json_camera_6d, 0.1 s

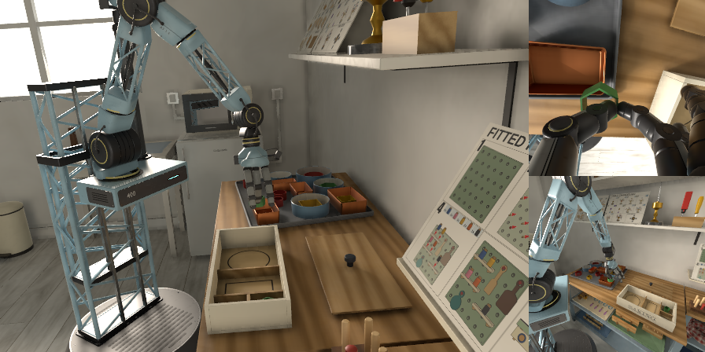R -26 72 1372, 10 98 14, 19 12 -97, 0, tips 0 -11 175, 30 95 176, 0 9 177, -30 95 176. Camera 604, -6 -95 -30
{"arm": {"position": [-0.026, 0.072, 1.372], "rotation": [0.977, -0.123, 0.175, 0.190, 0.122, -0.974], "gripper": 0.000, "thumb": [0.000, -0.011, 0.175], "index": [0.030, 0.095, 0.176], "middle": [0.000, 0.009, 0.177], "ring": [-0.030, 0.095, 0.176]}}

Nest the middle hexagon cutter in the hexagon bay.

{"arm": {"position": [-0.026, 0.083, 1.324], "rotation": [0.989, -0.104, 0.109, 0.120, 0.097, -0.988], "gripper": 0.000, "thumb": [0.000, -0.002, 0.171], "index": [0.030, 0.095, 0.176], "middle": [0.000, -0.007, 0.170], "ring": [-0.030, 0.096, 0.176]}}
